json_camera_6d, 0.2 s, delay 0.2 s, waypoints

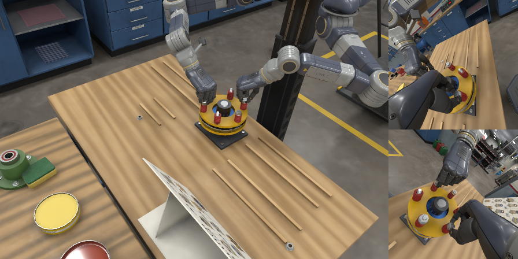R 39 -106 1173, -3 71 70, 78 45 -43, 2, tips 8 35 123, 16 59 124, 7 45 63, -10 43 56, -22 42 51. L 188 -110 1185, -4 72 69, 94 25 -21, 2, tips 22 -36 124, 16 -60 125, 7 -45 64, -10 -43 57, -22 -41 51. Base. Camera 896, 4 -72 -70
{"right": {"position": [0.039, -0.106, 1.173], "rotation": [0.620, -0.536, 0.573, 0.784, 0.452, -0.426], "gripper": 0.002, "thumb": [0.008, 0.035, 0.123], "index": [0.016, 0.059, 0.124], "middle": [0.007, 0.045, 0.063], "ring": [-0.010, 0.043, 0.056], "little": [-0.022, 0.042, 0.051]}, "left": {"position": [0.188, -0.110, 1.185], "rotation": [0.330, -0.647, 0.687, 0.943, 0.254, -0.213], "gripper": 0.002, "thumb": [0.022, -0.036, 0.124], "index": [0.016, -0.060, 0.125], "middle": [0.007, -0.045, 0.064], "ring": [-0.010, -0.043, 0.057], "little": [-0.022, -0.041, 0.051]}, "base": [0.000, 0.000, 0.000]}

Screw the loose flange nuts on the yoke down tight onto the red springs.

{"right": {"position": [0.040, -0.106, 1.173], "rotation": [0.679, -0.495, 0.542, 0.733, 0.488, -0.473], "gripper": 0.000, "thumb": [0.024, 0.072, 0.103], "index": [0.022, 0.029, 0.108], "middle": [0.007, 0.045, 0.064], "ring": [-0.010, 0.043, 0.057], "little": [-0.021, 0.042, 0.050]}, "left": {"position": [0.188, -0.111, 1.187], "rotation": [0.411, -0.629, 0.660, 0.911, 0.312, -0.270], "gripper": 0.000, "thumb": [0.018, -0.073, 0.104], "index": [0.023, -0.024, 0.104], "middle": [0.006, -0.045, 0.063], "ring": [-0.010, -0.043, 0.056], "little": [-0.022, -0.041, 0.051]}, "base": [0.000, 0.000, -0.001]}
